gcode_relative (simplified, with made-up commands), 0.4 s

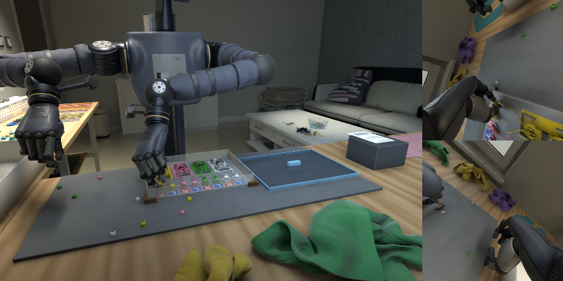R 504 -323 104, 0 0 -100, 100 0 0, 11, tips 17 29 106, 17 66 108, 6 43 74, -10 40 66, -21 39 60. L 523 -107 39, 9 27 -96, -74 66 11, 1, tips 15 -36 124, 16 -60 125, 7 -44 65, -10 -41 59, -21 -41 53. Base. Camera 1110 -147 324, -91 28 -30, 29 96 -2

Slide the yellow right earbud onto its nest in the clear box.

T1 G91 G1 X0.0 Y0.0 Z0.0 A0.0 B0.0 C0.0 S11.0
T2 G91 G1 X1.1 Y0.3 Z-0.1 A0.7 B-0.5 C0.3 S0.0
